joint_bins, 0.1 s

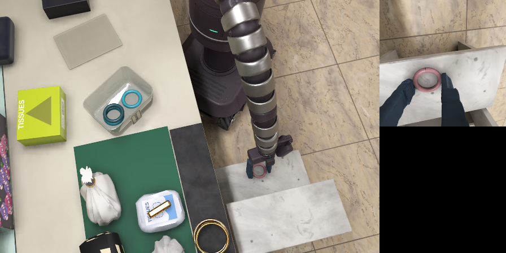R joints -31 37 -10 12 -8 3 8, 393 457 269, 6 23 -97, -75 65 11, 66. Torso joints 24. Camera 893 409 1876, -29 -19 -94, -53 85 -1

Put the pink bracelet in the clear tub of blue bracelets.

128 127 127 129 129 127 129 110 128
